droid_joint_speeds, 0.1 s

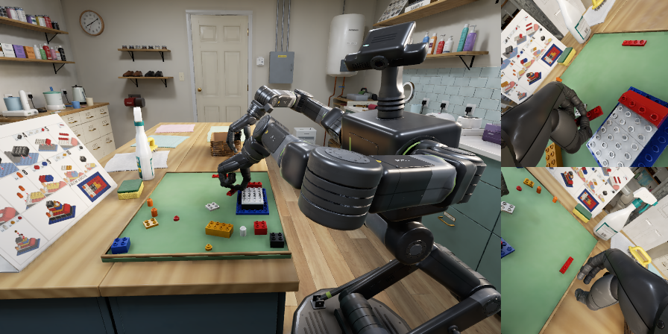R joints 144 74 -118 127 -99 69 -131, 451 -287 114, 3 0 -100, 99 10 3, 15, tips 15 32 124, 24 62 125, 6 62 125, -10 40 66, -22 39 60. L joints 108 26 -90 112 63 -71 65, 488 -21 64, 5 -3 -100, -88 46 -5, 0, tips 17 -38 106, 19 -53 108, 7 -45 63, -10 -43 57, -22 -42 51. Torso joints 188. Base. Camera 513 646 392, -11 -93 -35, -99 11 1

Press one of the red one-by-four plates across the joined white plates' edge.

[-0.02, 0.00, -0.01, 0.00, -0.02, -0.02, 0.01, 0.84, 0.000, 0.000, 0.000, 0.000, 0.000, 0.000, 0.000, 0.000, 0.000, 0.000, 0.000, 0.000, 0.000, 0.000, 0.000, 0.16, -0.43, -0.16, 0.10, -0.09, -0.73, 1.30, 1.00, 0.000, 0.000, 0.000, 0.000, 0.000, 0.000, 0.000, 0.000, 0.000, 0.000, 0.000, 0.000, 0.000, 0.000, 0.000, 0.006, 0.000, 0.000, 0.00]
